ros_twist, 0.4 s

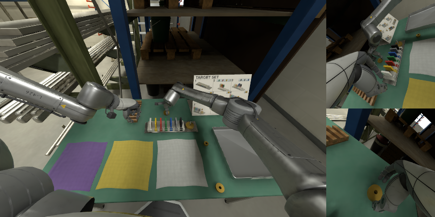R 727 96 36, 0 0 -100, 98 21 0, 61, tips 13 14 134, 25 91 135, 7 90 135, -10 43 71. L 471 227 201, 0 -1 -100, -83 56 0, 7, tips 16 -34 134, 17 -68 135, 7 -47 80, -11 -43 71. Base. Head 10 44. Camera 137 17 634, 71 12 -70, 18 -98 0

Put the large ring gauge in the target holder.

right_twist: {linear: {x: 0.001, y: 0.000, z: -0.039}, angular: {x: 0.00, y: -0.02, z: 0.00}}
right_gripper: {position: 0.061}
right_thumb: {thumb_x: 0.002, thumb_y: -0.006, thumb_z: 0.000}
right_index: {index_x: 0.000, index_y: 0.000, index_z: 0.000}
right_middle: {middle_x: 0.000, middle_y: 0.000, middle_z: 0.000}
right_ring: {ring_x: 0.000, ring_y: 0.000, ring_z: 0.000}
left_twist: {linear: {x: 0.000, y: 0.000, z: 0.000}, angular: {x: 0.00, y: 0.00, z: 0.00}}
left_gripper: {position: 0.006}
left_thumb: {thumb_x: 0.000, thumb_y: 0.000, thumb_z: 0.000}
left_index: {index_x: 0.000, index_y: 0.000, index_z: 0.000}
left_middle: {middle_x: 0.000, middle_y: 0.000, middle_z: 0.000}
left_ring: {ring_x: 0.000, ring_y: 0.000, ring_z: 0.000}
cmd_vel: {linear: {x: 0.000, y: 0.000}, angular: {z: 0.000}}
head: {pan: 0.00, tilt: 0.00}
